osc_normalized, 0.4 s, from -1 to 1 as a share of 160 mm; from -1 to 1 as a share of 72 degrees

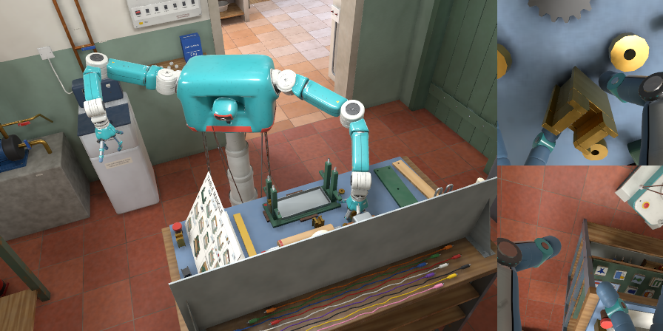R 329 -480 282, -1 0 -100, 9 100 0, 46, tips 0 -29 123, 96 0 109, 0 30 123, -96 0 109. L 454 575 40, 0 0 -100, 67 -74 0, 44, tips 0 29 123, 96 0 109, 0 -29 123, -97 0 108. Base. Camera 1501 369 1292, -72 -15 -67, -13 99 -8

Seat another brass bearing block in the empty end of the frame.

[0.000, 0.000, 0.000, 0.000, 0.000, 0.000, 0.26, 0.000, 0.000, 0.000, 0.000, 0.000, 0.000, 0.000, 0.000, 0.000, 0.000, 0.000, 0.000, 0.000, 0.000, 0.000, 0.000, 0.000, 0.000, 0.64, 0.000, -0.074, 0.000, 0.000, 0.000, 0.000, 0.000, 0.073, 0.001, 0.000, 0.000, 0.000, 0.000, 0.000, 0.000]
